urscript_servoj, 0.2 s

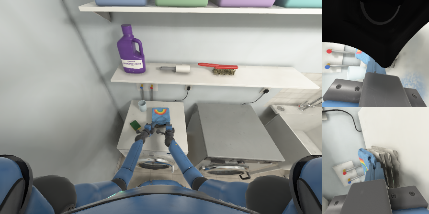R joints -26 2 73 -61 -27 161, 594 -63 81, 90 0 -43, -43 0 -90, 5. L joints -12 0 74 52 -15 -136, 594 64 81, 83 -38 -41, -44 0 -90, 4. Torso joints 841. Base. Camera 107 0 912, 63 0 -77, 0 -100 0
servoj([-0.4556, 0.0369, 1.2813, -1.0702, -0.4709, 2.8021]) # right
rq_move(243) # right
servoj([-0.2021, 0.0071, 1.2949, 0.9161, -0.2609, -2.3777]) # left
rq_move(244) # left
set_torso([0.841])
set_base([0.000, 0.000, 0.0000])

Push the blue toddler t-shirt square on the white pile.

servoj([-0.4644, 0.0192, 1.3004, -1.0756, -0.4786, 2.8096]) # right
rq_move(245) # right
servoj([-0.2092, -0.0118, 1.3147, 0.9011, -0.2564, -2.3608]) # left
rq_move(255) # left
set_base([0.000, 0.000, -0.0002])
